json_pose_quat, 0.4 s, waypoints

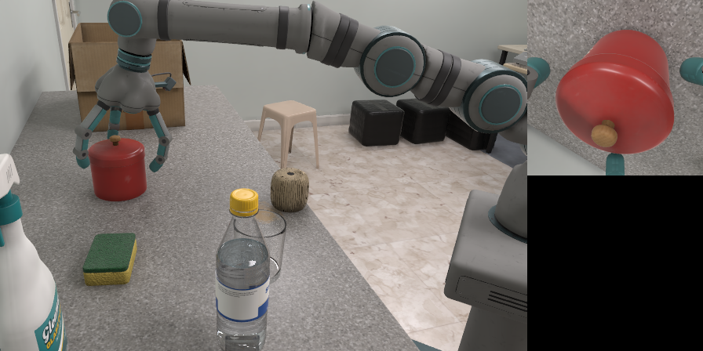R 793 323 87, 24 10 -97, -78 61 -13, 133, tips 0 -77 179, 66 38 179, -66 38 179. Camera 152 920 448, 41 -80 -44, -88 -47 4
{"arm": {"position": [0.793, 0.323, 0.087], "rotation": [0.131, -0.442, 0.888, -0.006], "gripper": 0.133, "thumb": [0.000, -0.077, 0.179], "index": [0.066, 0.038, 0.179], "middle": [-0.066, 0.038, 0.179]}}

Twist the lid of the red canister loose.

{"arm": {"gripper": 0.107, "thumb": [0.000, -0.062, 0.179], "index": [0.054, 0.031, 0.179], "middle": [-0.054, 0.031, 0.179]}}
